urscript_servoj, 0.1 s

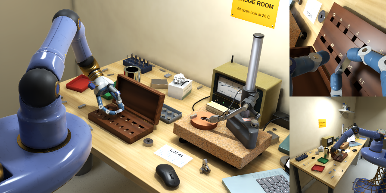R joints -40 70 -2 73 -38 81 -29, 490 143 71, -1 -82 -58, 0 58 -82, 33, tips 0 -22 145, 23 11 146, -24 11 146. Torso joints 573. Base. Camera -498 -943 942, 63 60 -48, 70 -71 3
servoj([-0.6937, 1.2272, -0.0264, 1.2658, -0.6694, 1.4103, -0.5051])
rq_move(196)
set_thumb([0.000, -0.022, 0.145])
set_index([0.023, 0.011, 0.146])
set_middle([-0.024, 0.011, 0.146])
set_torso([0.573])
set_base([0.000, 0.000, 0.0000])

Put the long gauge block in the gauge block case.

servoj([-0.7047, 1.2539, -0.0277, 1.2540, -0.6733, 1.4064, -0.4933])
rq_move(223)
set_index([0.017, 0.010, 0.144])
set_middle([-0.017, 0.010, 0.144])
